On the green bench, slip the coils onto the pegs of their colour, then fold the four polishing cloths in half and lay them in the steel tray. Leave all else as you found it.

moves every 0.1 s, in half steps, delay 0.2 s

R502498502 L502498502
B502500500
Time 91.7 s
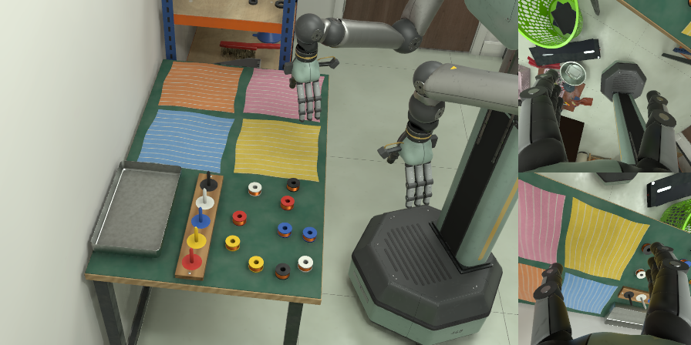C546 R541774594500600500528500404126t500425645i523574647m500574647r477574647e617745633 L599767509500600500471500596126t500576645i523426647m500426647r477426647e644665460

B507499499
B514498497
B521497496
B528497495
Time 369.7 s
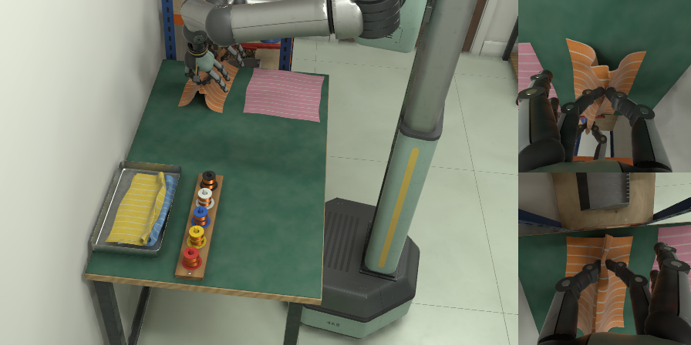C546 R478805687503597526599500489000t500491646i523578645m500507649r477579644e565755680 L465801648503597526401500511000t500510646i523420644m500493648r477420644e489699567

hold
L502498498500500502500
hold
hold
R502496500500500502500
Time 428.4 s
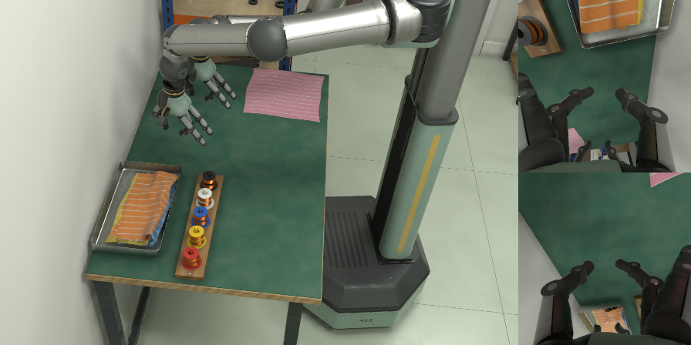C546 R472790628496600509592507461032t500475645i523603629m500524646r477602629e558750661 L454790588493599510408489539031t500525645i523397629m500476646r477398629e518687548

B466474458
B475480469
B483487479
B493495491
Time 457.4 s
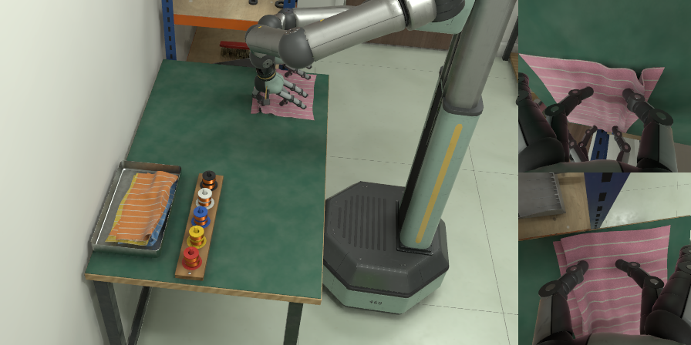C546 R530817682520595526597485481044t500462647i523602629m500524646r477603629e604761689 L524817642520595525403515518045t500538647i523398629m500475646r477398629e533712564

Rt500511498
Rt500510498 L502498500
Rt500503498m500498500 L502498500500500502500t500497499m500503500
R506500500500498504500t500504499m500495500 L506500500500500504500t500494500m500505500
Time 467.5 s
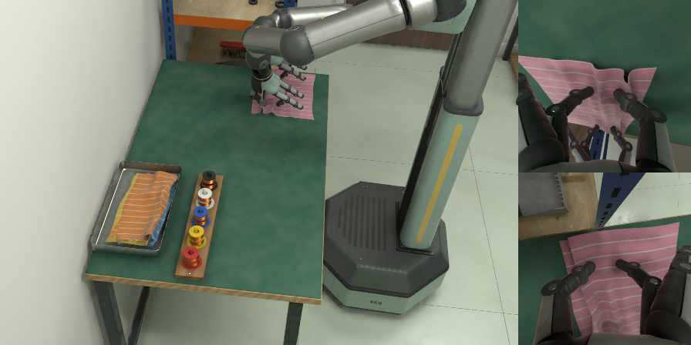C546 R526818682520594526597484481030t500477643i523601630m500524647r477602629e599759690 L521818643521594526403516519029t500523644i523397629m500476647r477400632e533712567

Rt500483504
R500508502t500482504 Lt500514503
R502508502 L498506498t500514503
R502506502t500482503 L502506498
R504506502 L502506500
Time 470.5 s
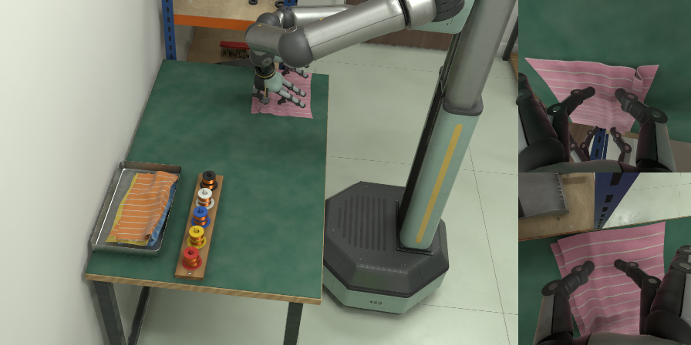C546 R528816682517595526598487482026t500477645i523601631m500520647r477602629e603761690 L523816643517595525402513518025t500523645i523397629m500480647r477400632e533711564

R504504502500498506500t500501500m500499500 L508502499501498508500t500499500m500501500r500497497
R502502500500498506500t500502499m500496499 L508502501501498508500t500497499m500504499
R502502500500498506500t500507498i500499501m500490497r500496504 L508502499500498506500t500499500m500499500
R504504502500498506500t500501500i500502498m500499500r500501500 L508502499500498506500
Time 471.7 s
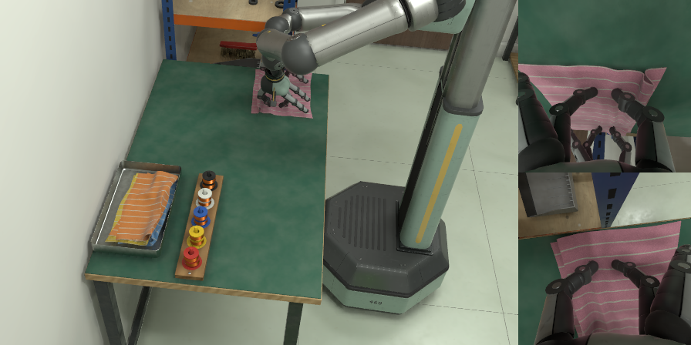C546 R528819683506596527599498485019t500481644i523601631m500518646r477602630e607762696 L525819643507596527401503515019t500519644i523398629m500482646r477398629e535713560

hold
Rt500500501i500502498m500499501 Lt500500501m500501501
L504504500500500500500t500497501m500504501
R506506500t500511496i500501499m500482493r500499501 Lt500493498i500502501m500511496r500502502
Rt500523490i500498501m500465481r500496503 L506504500t500481492i500504503m500528486r500505504
R508506499t500531483i500495504m500459472r500493506 L508504499t500476489i500506505m500532482r500506505
Rt500522489i500494505m500476485r500493505 Lt500482492i500506505m500520489r500506505
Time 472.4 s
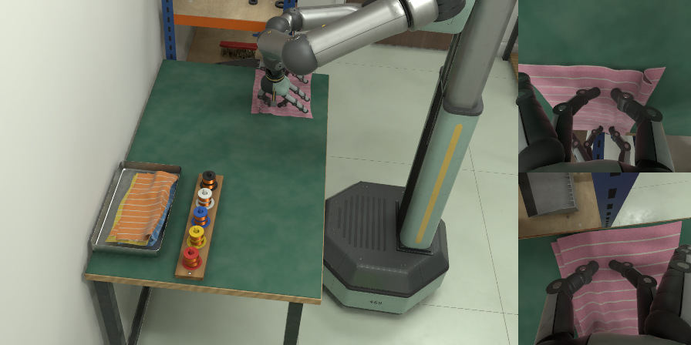C546 R529819682506596527599498485000t500488642i523599633m500502641r477600631e607762696 L525819643506596527401502515002t500514643i523400631m500494642r477399631e535714560

R508500499t500516493i500495504m500483491r500494505 L506498500t500506503i500496497m500487506r500496497
Rt500510496i500496503m500491496r500493505 Lt500506503
R506500502t500506498m500496499r500493504 L504500500m500489505
Rt500504499m500499501 L504500502t500505502r500498498
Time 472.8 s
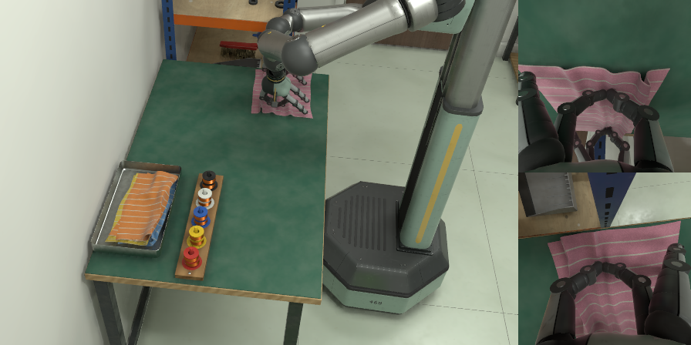C546 R529819682507596527599497485000t500490642i523592638m500502641r477594637e608762696 L526819643507596527401503515000t500511643i523401632m500494643r477401632e535714560

R504502502t500502500m500502502r500495503 Lt500506502
Rt500501500m500503502r500494503 Lt500506502
Rt500500501i500502498m500504502r500496502
Ri500504497m500504502r500501499 Lt500506503
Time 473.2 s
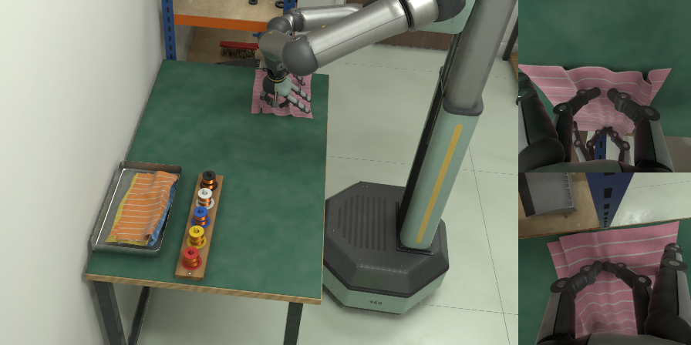C546 R530819682506596527599498485000t500489643i523589640m500504643r477585642e608762695 L527819642507596527401503515009t500513644i523398630m500486646r477398629e535714560

Rt500499501i500506496m500504502r500507496 Lt500507503
Ri500508494r500509495
R504504502i500508494m500503502r500509495 L500502502t500507503
Rm500504502r500507495 Lt500508503
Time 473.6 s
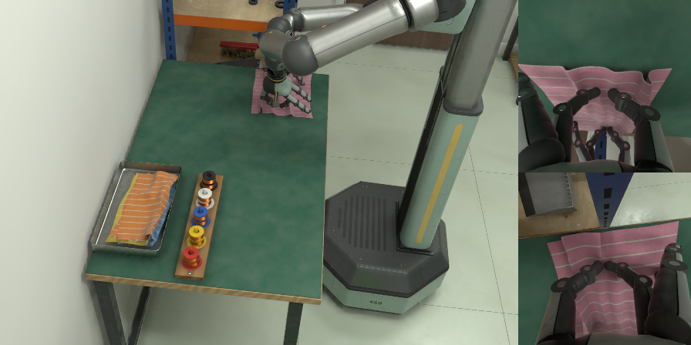C546 R530819682506596527599498485000t500489643i523593637m500507644r477589639e608762695 L527819642507596527401503515010t500514644i523398629m500486646r477397629e535714560

Rt500497501i500504497m500505501 Lt500512503m500496501
R504504502500502498500t500492502i500503497m500509502r500504497 L498502502500502498500t500517502m500492500
R502504502t500487502i500504496m500515502r500505496 Lt500521502m500490500
R500504502500500498500t500486502m500515502r500506495 L496504502500500498500t500521501
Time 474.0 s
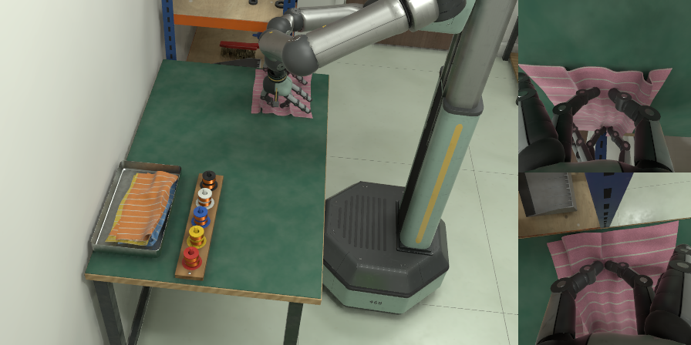C546 R530819682507596527599497485004t500488644i523599633m500509645r477593637e608762695 L527819642507596527401503516016t500517645i523398629m500483647r477397629e535714560

R500502502500500496500t500484502m500511501 L494504500t500518501m500496500
Rt500484502m500509501r500504497 L494504500500500498500t500515501e496494506
R498504500500502498500t500485502m500507500
R498504500500502498500t500486502 L494504498500500498500
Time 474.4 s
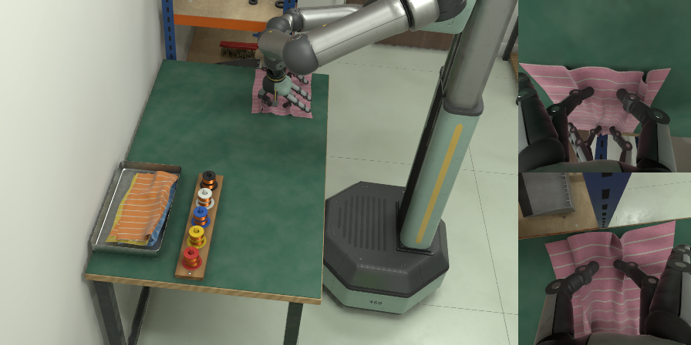C546 R530819682509596527599495485025t500480643i523598633m500523647r477596635e607762694 L527819643509596527401504516034t500529644i523398629m500476647r477397629e535713560

Rt500486502r500504497 L496504498500500496500t500508502
R498504502500500496500t500492502i500505496m500501500r500504496 Lt500507502
R496504502t500504500i500503497m500488497r500502498 L496504498498500496500t500505502
Rt500515496i500500499m500473490r500498502
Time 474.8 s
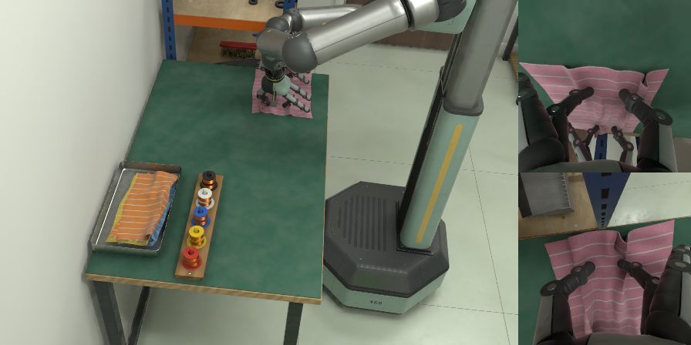C546 R530819682510596527599494484033t500476643i523598633m500527646r477600632e607762694 L526818643510596527401506516037t500531645i523398629m500476647r477397629e534713561

R500504500498502496500t500524491i500496503m500461481r500494505 L496506498500500496500t500504502
R502502500i500495504m500472487 Lt500504502
R502498500500500498500t500511497i500495504m500492499r500494505 L500506498t500504502
Rt500505500i500494504m500501503r500493505 L502506498498502498500
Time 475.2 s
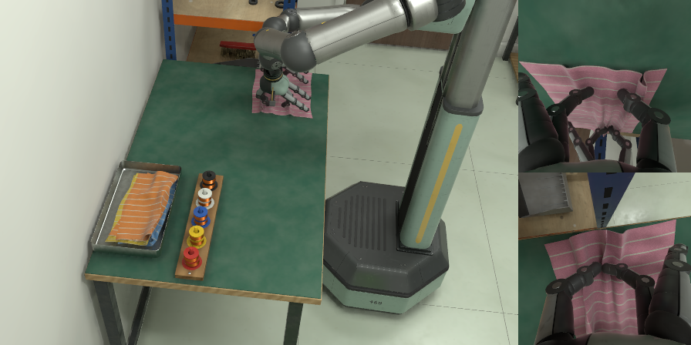C546 R529820682512596526598492483000t500488640i523593637m500502637r477596635e606762693 L526818643512596527402508516034t500528645i523398629m500476647r477397629e534712561

R500500500t500500502i500493505m500508506r500493505 L502506498t500504502
Rt500498503i500498501m500510506r500494504
Ri500503498m500508505r500498501
R502500500t500498502i500507495m500503502r500501499 L502506498t500503501
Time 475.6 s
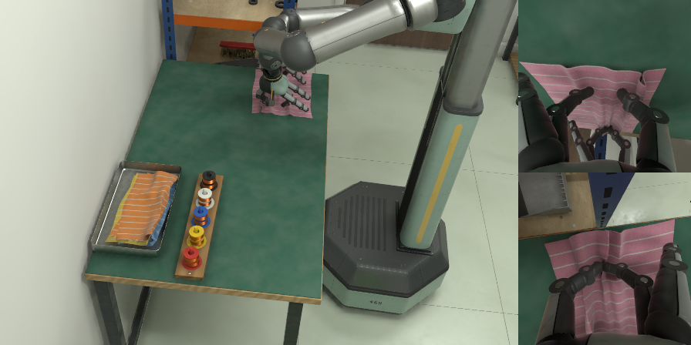C546 R529819682513596526598492483001t500489642i523586642m500508643r477589640e605761693 L525818643512596527402508517033t500527645i523398629m500476647r477397629e534712562

R502496500i500509494 L502502498
R502492502500500498500i500508494m500501501r500502498 L502498498
R502488502t500495502i500510492m500504502r500512491 L502492498500500496500
R500486500500502498500t500492501m500507501r500512491 L500488498500500496500t500502500
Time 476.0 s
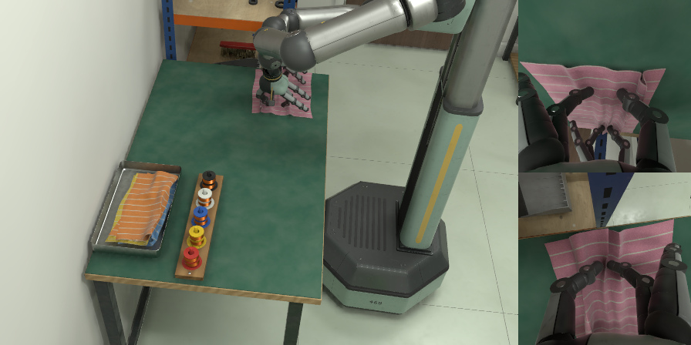C546 R529818682513596526598491483005t500488644i523592638m500511645r477590639e605762692 L526818643513596526402508517034t500528646i523398629m500476647r477397629e534712562

R498488500t500489501i500507494m500510501r500510492 L496488500500500496500t500498499
R492490499500500498500t500489500i500505496m500510500 L490490503t500497499
R486492501500500496500r500502498 L484492503500502498500t500497499
R482494501 L482494503500502496500
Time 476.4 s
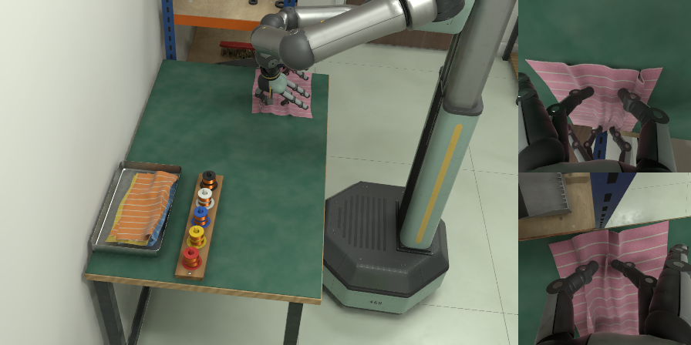C546 R529816682515595526598490483021t500480645i523596635m500519647r477601631e605761691 L525816642515595526402511517034t500529646i523398629m500476647r477397629e534711562

R482496503500502496500t500498500i500504496 L484496503
R486496503i500504497 L486498503500500498500t500499500
R494498500
L500498500
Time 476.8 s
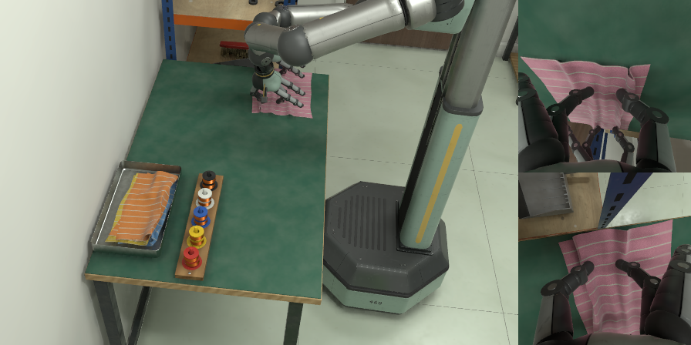C546 R524815683518595526597486482032t500475645i523600632m500524647r477602629e599759690 L520815643518595526402513518032t500527645i523398629m500476647r477397629e533710565

R502498500
hold
hold
R502504500 L502502500
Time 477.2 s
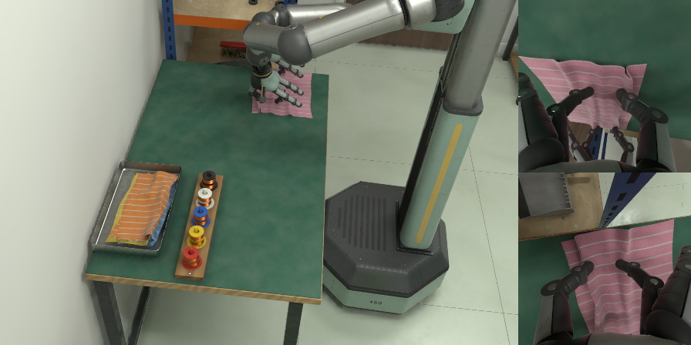C546 R524815683518595526597487482032t500475645i523602629m500524647r477602629e599759690 L520815643518595526403513518032t500526645i523398629m500476647r477397629e533710565

R502508500 L502506500
R502508500 L502508500
R502506502500500498500 L502508500500500498500
R502506502 L502508502
R502508500 L502506502
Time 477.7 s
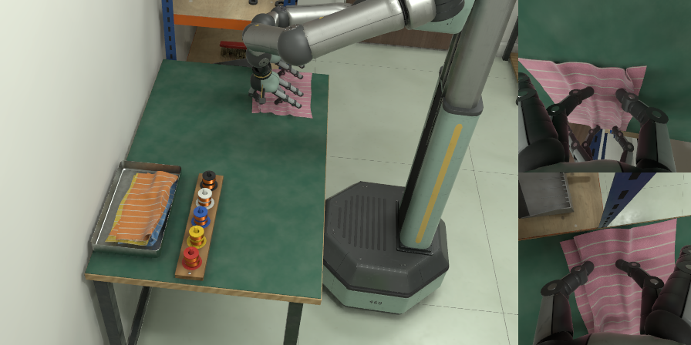C546 R524817683518595526597486482032t500475645i523602629m500524647r477602629e598759690 L520817643518595526403514518032t500526645i523398629m500476647r477397629e533711566

R504508500 L502506500
R504508500 L504508500
R504508500t500499501
R504508500
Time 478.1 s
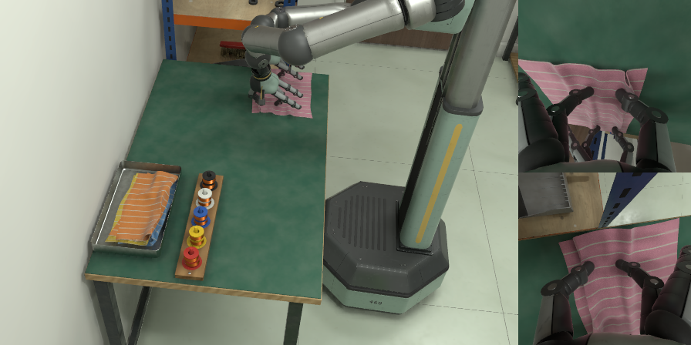C546 R524818683518595526597486482031t500475644i523602629m500524647r477602629e598759691 L520818643518595526403514518031t500525645i523398629m500476647r477397629e533711567

Rt500498501 L504506498498502498500
hold
Rt500497502
L504506498500500498500t500502501
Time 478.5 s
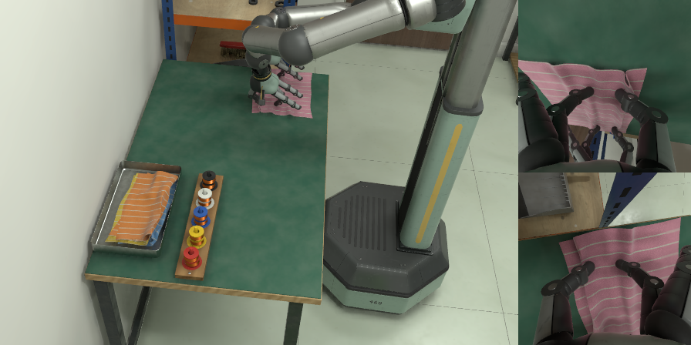C546 R524818683518595526597487482030t500476644i523602629m500524647r477602629e598759691 L519818643518595526403513518031t500525644i523398629m500476647r477397629e533711567

R502508500t500496502 L502506498
R498508500 L500506500
R496508500t500495502 L498506500t500503501
R496508500t500494502 L496506498
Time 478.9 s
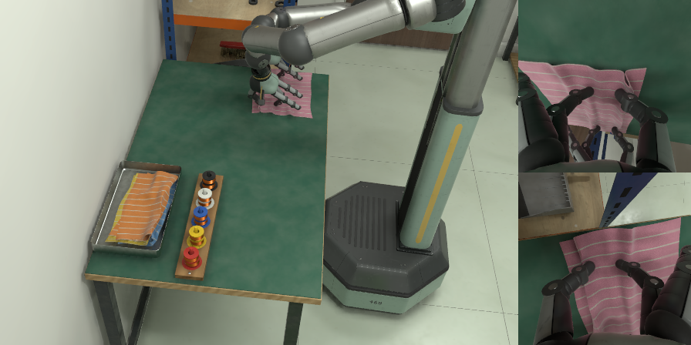C546 R523818683518595526597487482030t500477644i523602629m500524647r477602629e597759691 L519818643518595526403513518030t500524644i523398629m500476647r477397629e533711567

R496508500t500492502 L494506498
R494506500t500490502 L494506498t500506502
R492506501t500489503 L494504498
R492506501t500487503 L492504499t500509503
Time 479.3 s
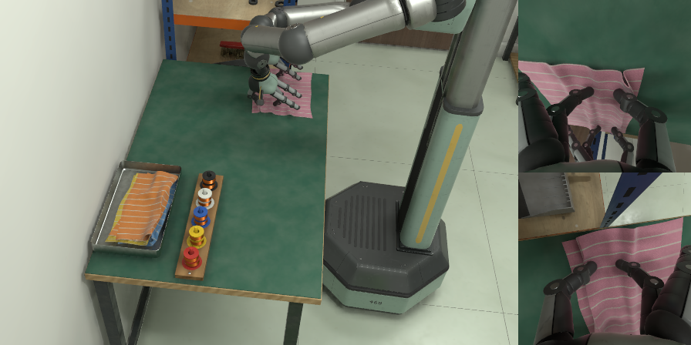C546 R522818683518595526597486482027t500480644i523602629m500524647r477602629e595758691 L518818644519595526403514519027t500521644i523398629m500476647r477397629e533711568

R494506500t500486503 L490504499t500510503
R494506500t500485503 L490504499t500511503
R494506500t500484503 Lt500512503
Rt500484503 Lt500513503
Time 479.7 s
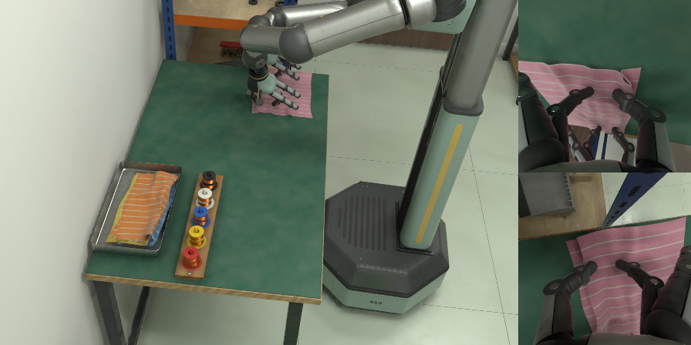C546 R521818683518595526597486482027t500479644i523602629m500524647r477602629e594757691 L517818644519595526403514519027t500521644i523398629m500476647r477397629e533711569

Rt500484503 Lt500514503
Rt500483503 Lt500515503
Rt500483504 Lt500515503
R502508500 L498506498t500515503
R504508500t500483504 L502506498t500515503
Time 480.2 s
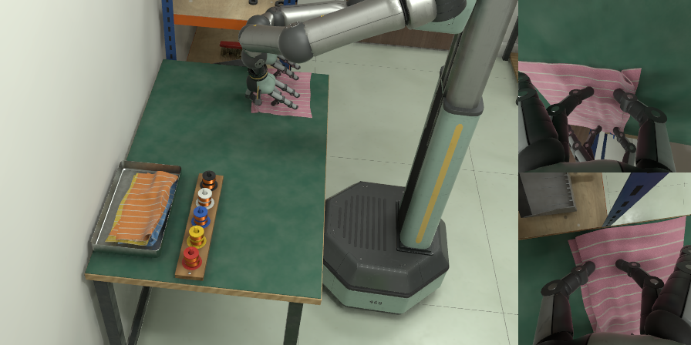C546 R520818683518595526597486482030t500476644i523602629m500524647r477602629e593757691 L517818644519595526403514519029t500523644i523398629m500476647r477397629e533711569

R508508501t500483503 L506506498t500515503
R510510501 L508506497t500515503
R510510501 L508506497
R510510501500500496500t500487502 L508508497t500512502
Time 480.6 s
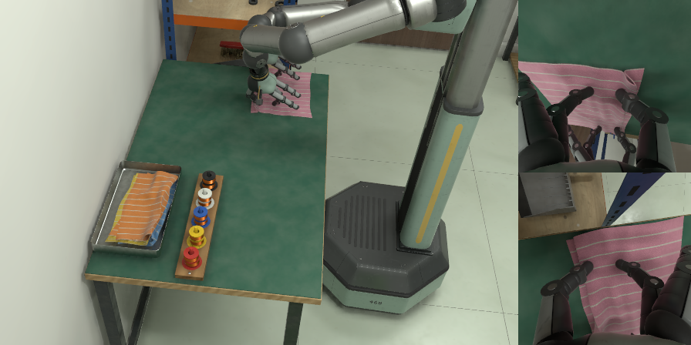C546 R521818683518595526597487482034t500472645i523602629m500524647r477602629e595758691 L518818643518595526403514519033t500527645i523398629m500476647r477397629e533711568

R510512501t500489502 L510508499498500496500
R512512501t500491502 L512510499t500509501
R514512501t500493502 L512510499t500506501
R514512501t500496501 L514510499t500504501
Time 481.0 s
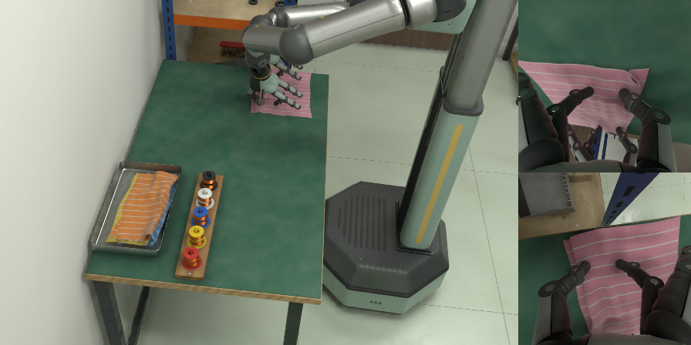C546 R522818682518595526597487482038t500469646i523602629m500524647r477602629e596758691 L519817643519595526403514518037t500531646i523398629m500476647r477397629e533711567

R514512501498500494500t500498501 L516510499t500502501
R516514501t500501501 L518510499t500499501
R518514501t500504500 L518510499t500496501
R520514501500500494500t500506500 L520510499500502494500t500494500
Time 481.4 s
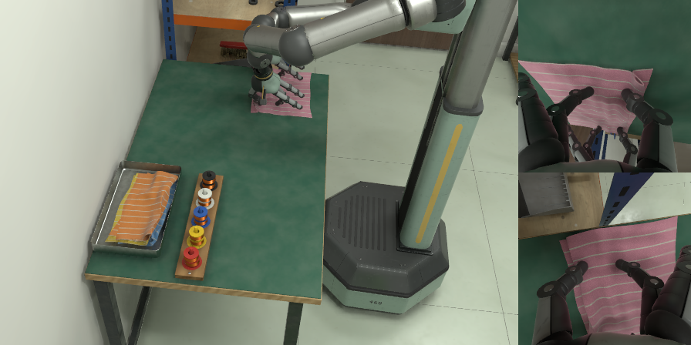C546 R524817682517595526597487482042t500465646i523602629m500524647r477602629e598759690 L521817643518595526403513518041t500535646i523398629m500476647r477397629e533711566

R520514501t500509499 L522512499t500491500
R520514503499500492500t500511499 L524512498t500488499
R518514503t500513499 L524512496t500486498
Rt500513499 Lt500484498
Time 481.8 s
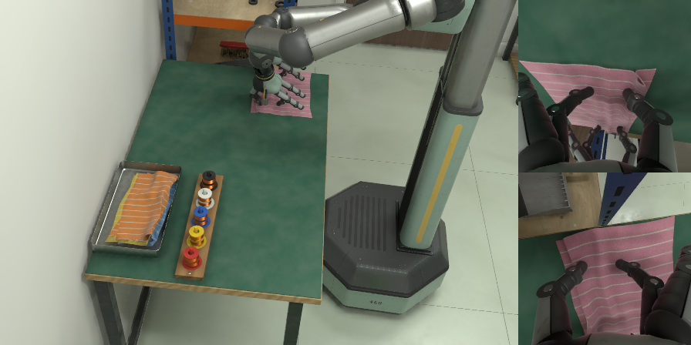C546 R525817682517595526597487481042t500465646i523602629m500524647r477602629e600759690 L522817643517595526403513518043t500537647i523398629m500476647r477397629e533711565

R512512501t500512498 L514510497t500485498
Rt500511498 Lt500487498
Rt500511498 Lt500490498
hold
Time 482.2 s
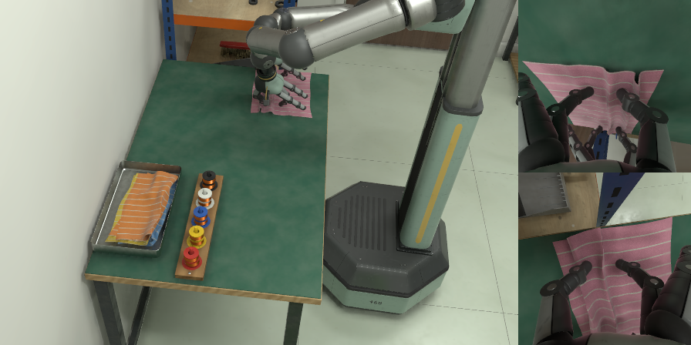C546 R526818682518595526597486481033t500474645i523602629m500524647r477602629e600760690 L524818643519595526403514519030t500524645i523398629m500476647r477397629e534712564

Lt500496499
Lt500499499
Rt500503499 Lt500501500
Rt500502500 Lt500502500
R510508501500500500500t500501500 L506504500500500502500t500503501
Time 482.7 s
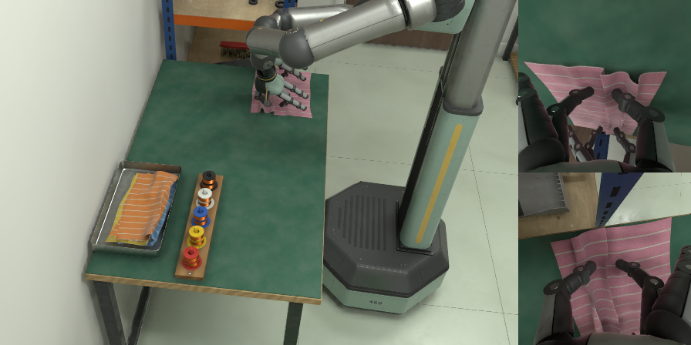C546 R527818682519595526597485481028t500478644i523602629m500524647r477602629e600760690 L524818643520595526403515519025t500519644i523398629m500476647r477397629e534712565

R510508501500498504500t500500501 L506504500500498504500t500504501
R510508501500498506500t500499500 L506504500501496508500t500505501
R510508501501498508500 L504504500501496510500t500505501
R508508501501498508500t500498500 L504504500501498510500t500506502
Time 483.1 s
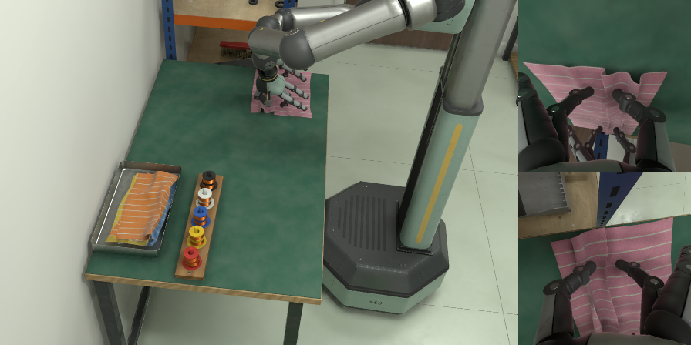C546 R527818682515595526598489482029t500478645i523602629m500524647r477602629e602760691 L525819643516595526402511517027t500521644i523398629m500476647r477397629e534712563

R508508501501496508500 L502504500501498508500t500506502
R508506501500496506500t500498501 L500502502501498508500t500507502
Rt500498501 L500502500500498506500t500508502
R504506502500500500500t500498501
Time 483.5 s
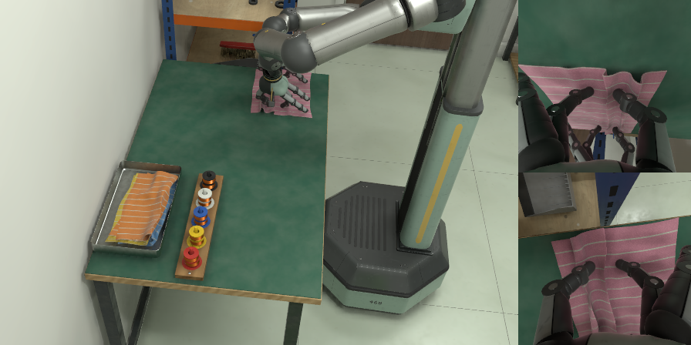C546 R528819682508596527599497485030t500476644i523602629m500524647r477602629e606762694 L525819643509596527401505516028t500522644i523398629m500476647r477397629e535713561

Lt500507502
Rt500497501 Lt500507502
hold
Rt500501501m500498500 L498504500t500501501m500502500
Rt500504501m500495500 Lt500496500m500505500
R502506502
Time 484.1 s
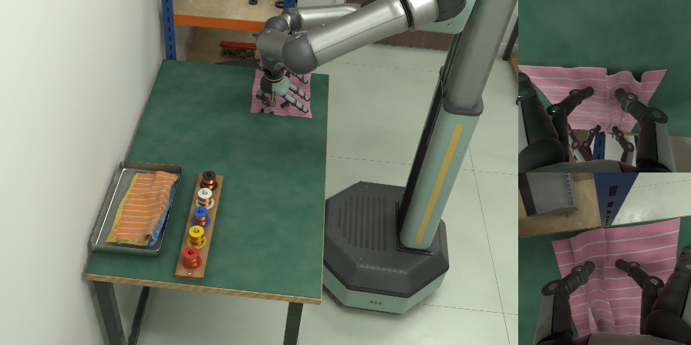C546 R528819682507596527599497485030t500476644i523602629m500524647r477602629e606762695 L525819643508596527401504516030t500524645i523398629m500476647r477397629e535713560

R502506502t500504500m500495500 L500504500t500496500m500505500
Rt500505500m500495500 Lt500496500m500505500
R504506502t500505500m500495500 L502502500498500502500m500505500
Rm500495500 Lt500496501m500505500
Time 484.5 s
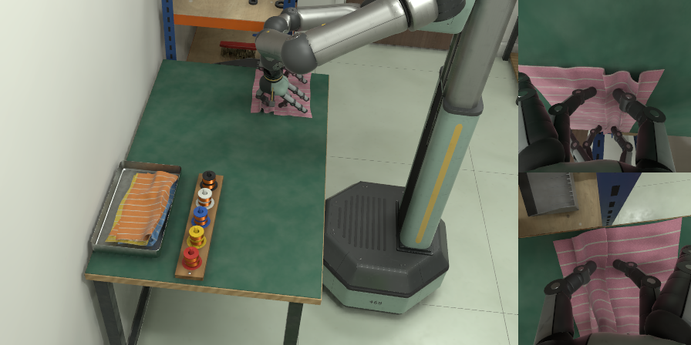C546 R527819682507596527599497485022t500479645i523602629m500519647r477602629e606762695 L524819643507596527401503515021t500521644i523398629m500482647r477397629e535713560

Rt500505500m500495500 L504502500500500500500m500505500
R506506502t500506500m500495500 Lt500496500m500505500
R506506502500500500500m500495500 L504504500t500495500m500505500
R506506504t500507499m500495500 L504504500t500494500m500505500
